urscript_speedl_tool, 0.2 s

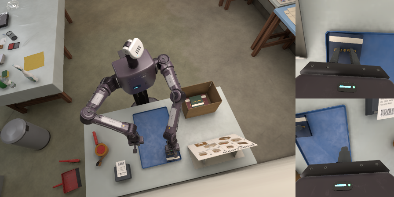R -209 1322 263, 3 100 -7, -99 2 -15, 0. L 59 1458 213, 4 97 -26, -99 0 -15, 32. Base. Camera 1492, -9 89 45, 99 10 0

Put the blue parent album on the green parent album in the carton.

speedl(in_tool([-0.002, 0.000, -0.001, 0.00, 0.00, 0.00]), a=5) # right
rq_move(255) # right
speedl(in_tool([-0.006, 0.000, 0.014, 0.00, 0.00, 0.00]), a=5) # left
rq_move(182) # left
set_base([0.000, 0.000, 0.00])
